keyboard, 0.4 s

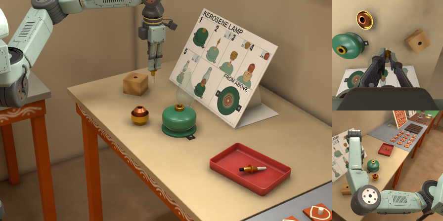R -39 794 1710, 0 100 1, -45 -1 90, 11. Camera 959, 0 50 87, 100 -1 0

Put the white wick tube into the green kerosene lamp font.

> d46 r7 s78 q7 x11
